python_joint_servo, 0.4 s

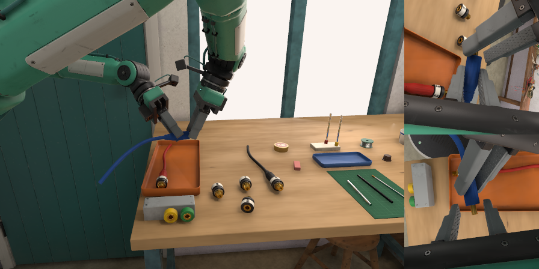R joints -42 131 23 97 -36 72 64, 528 -370 953, -26 32 -91, 77 63 1, 36. L joints 89 -7 -93 77 106 -40 37, 507 -337 945, -10 -74 -66, -59 -49 64, 21. Torso joints 555. Camera -45 -733 1208, 80 47 -36, 50 -87 -1
right.servo_j([-0.728, 2.281, 0.404, 1.691, -0.634, 1.261, 1.114])
right.gripper.move(0.036)
left.servo_j([1.553, -0.114, -1.627, 1.349, 1.849, -0.700, 0.647])
left.gripper.move(0.021)
torso.move(0.555)

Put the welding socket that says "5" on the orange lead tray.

right.servo_j([-0.780, 2.282, 0.417, 1.562, -0.713, 1.406, 0.822])
right.gripper.move(0.044)
left.servo_j([1.553, -0.114, -1.627, 1.349, 1.850, -0.702, 0.646])
left.gripper.move(0.000)
